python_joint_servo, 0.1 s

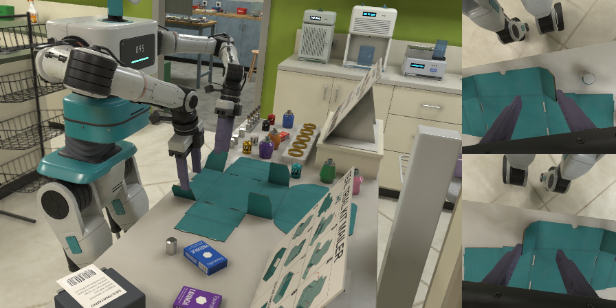R joints 102 43 -116 123 -90 55 -100, 362 -96 881, 2 27 -96, 4 96 27, 70. L joints 84 55 -96 122 88 -69 63, 371 151 880, -1 -26 -96, 4 96 -26, 71. Torso joints 368. Base. Camera 764 -1118 1415, -25 89 -38, 95 30 8
right.servo_j([1.773, 0.746, -2.030, 2.153, -1.578, 0.952, -1.739])
right.gripper.move(0.070)
left.servo_j([1.467, 0.969, -1.676, 2.127, 1.538, -1.200, 1.105])
left.gripper.move(0.071)
torso.move(0.368)
base.move(0.000, 0.000, 0.000)

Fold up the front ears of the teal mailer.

right.servo_j([1.732, 0.784, -1.998, 2.152, -1.559, 0.860, -1.787])
right.gripper.move(0.069)
left.servo_j([1.428, 0.993, -1.644, 2.123, 1.593, -1.106, 1.050])
left.gripper.move(0.069)
torso.move(0.367)
